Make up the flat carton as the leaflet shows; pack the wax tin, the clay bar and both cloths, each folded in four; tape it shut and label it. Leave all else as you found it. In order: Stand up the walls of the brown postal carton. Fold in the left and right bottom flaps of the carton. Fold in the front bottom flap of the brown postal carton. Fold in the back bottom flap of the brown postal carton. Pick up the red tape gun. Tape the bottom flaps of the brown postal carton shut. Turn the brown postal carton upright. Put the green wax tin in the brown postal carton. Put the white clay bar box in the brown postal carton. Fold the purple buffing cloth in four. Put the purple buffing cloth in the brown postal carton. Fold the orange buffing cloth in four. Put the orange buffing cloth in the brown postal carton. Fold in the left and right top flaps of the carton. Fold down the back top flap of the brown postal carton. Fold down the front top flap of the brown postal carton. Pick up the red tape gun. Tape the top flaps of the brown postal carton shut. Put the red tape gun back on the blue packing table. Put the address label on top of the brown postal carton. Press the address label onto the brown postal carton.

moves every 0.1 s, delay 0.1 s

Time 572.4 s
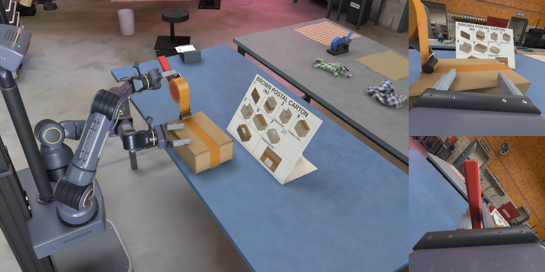C538 R471708632585500552530418451022e419683527 L487744567596505529529500404100e407771618

R496501505500500500500
R496501505
R496501504500500500500
R496501504500499500500
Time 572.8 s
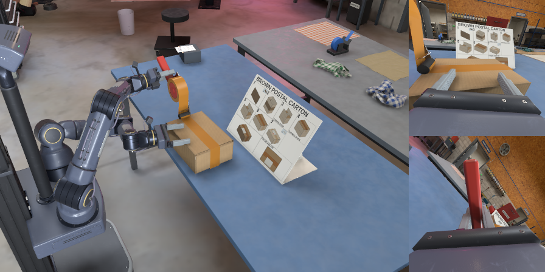C538 R470708635585500552529417452022e418684530 L487744567596505529529500404100e407771618

R497502504500500500500
R498503503500500500500
R498503503500500500500
R498502502
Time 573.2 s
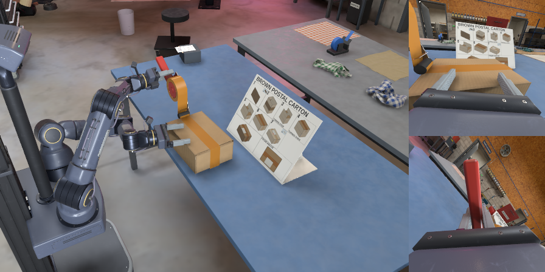C538 R468709637585500553528416454022e418685531 L487744567596505529529500404100e407771618

R498502502501500500500
R498502502
R499503501500500500500
R499502501
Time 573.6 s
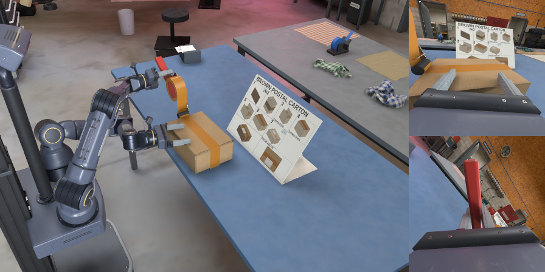C538 R467710638585500553528415455022e417685533 L487744567596505529529500404100e407771618

R500502500499500499500
R499502500499500499500
R499503500
R500503500499500500500
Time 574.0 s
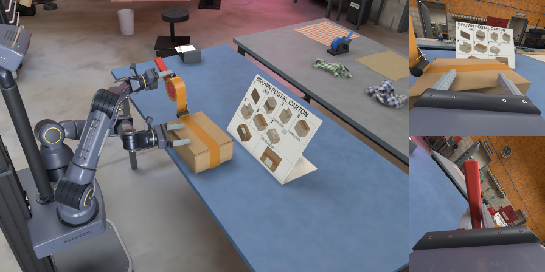C538 R467712639585500553527414456022e417686534 L487744567596505529529500404100e407771618

R500503501
R500504500500501500500
R499504500500500499500
R500504500
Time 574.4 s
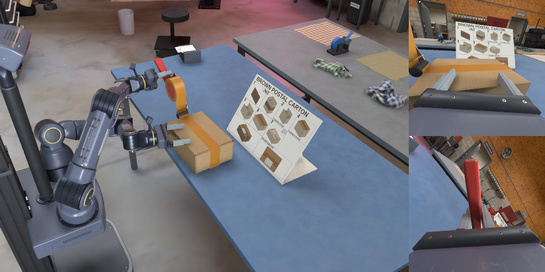C538 R466713640585500553526413458022e417687535 L487744567596505529529500404100e407771618

R501505499
R501506498
R502507498
R503508498502501502500
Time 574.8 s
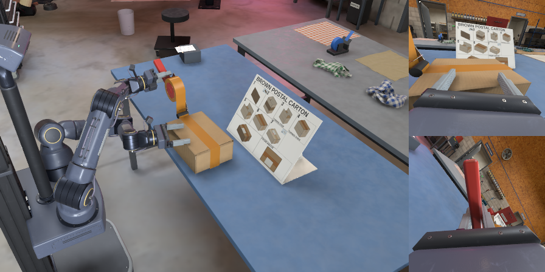C538 R465714641585499553525412459022e416687536 L487744567596505529529500404100e407771618

R504510497502501502500
R504512496
R504511495
hold
